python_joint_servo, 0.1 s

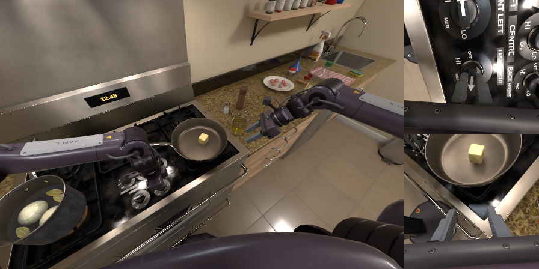R joints 112 79 -117 106 -56 30 -123, 481 -282 1094, 17 60 -78, 93 -37 -8, 50. L joints 88 37 -108 114 -71 -9 86, 392 118 953, 1 -2 -100, 98 20 0, 12. Torso joints 837. Base. Head -10 49. Camera 134 -19 1545, 65 -11 -76, -17 -98 0
right.servo_j([1.955, 1.386, -2.038, 1.844, -0.972, 0.515, -2.152])
right.gripper.move(0.050)
left.servo_j([1.537, 0.654, -1.885, 1.983, -1.246, -0.162, 1.504])
left.gripper.move(0.012)
torso.move(0.837)
base.move(0.000, 0.000, 0.000)
head.move(-0.175, 0.851)

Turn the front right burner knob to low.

right.servo_j([1.956, 1.386, -2.038, 1.847, -0.972, 0.513, -2.150])
left.servo_j([1.540, 0.656, -1.891, 1.986, -1.262, -0.161, 1.504])
left.gripper.move(0.052)
head.move(-0.178, 0.850)
